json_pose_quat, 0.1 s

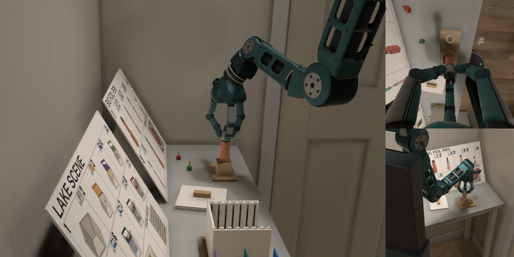R 461 -139 131, -1 1 -100, -97 -23 0, 20, tips 0 -18 152, 17 10 152, -15 9 152. Base. Camera -128 834 511, 56 -77 -31, -80 -59 3
{"arm": {"position": [0.461, -0.139, 0.131], "rotation": [0.002, -0.785, 0.620, 0.005], "gripper": 0.020, "thumb": [0.000, -0.018, 0.152], "index": [0.017, 0.010, 0.152], "middle": [-0.015, 0.009, 0.152]}, "base": [0.000, 0.000, 0.000]}

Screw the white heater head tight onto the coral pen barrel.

{"arm": {"position": [0.462, -0.138, 0.132], "rotation": [0.000, -0.649, 0.761, -0.001], "gripper": 0.005, "thumb": [0.000, -0.007, 0.148], "index": [0.004, 0.002, 0.145], "middle": [-0.002, 0.001, 0.145]}}
